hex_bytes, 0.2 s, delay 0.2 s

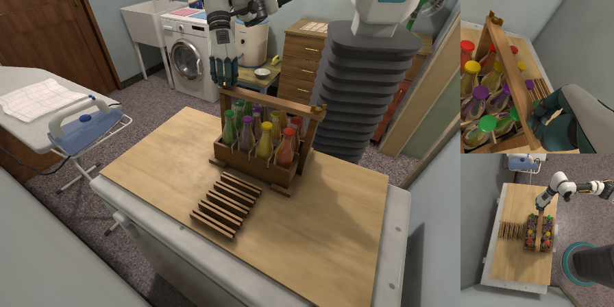R -9 316 631, 0 100 0, 16 0 -99, 0, tips 15 51 120, 23 52 124, 5 62 125, -13 55 121, -28 56 110. Base. Camera 1425, -2 70 71, 100 3 0

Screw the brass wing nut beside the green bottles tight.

8058197FD7FD7FE9E6FFF800800800800800800800800800800800800800800800800800800
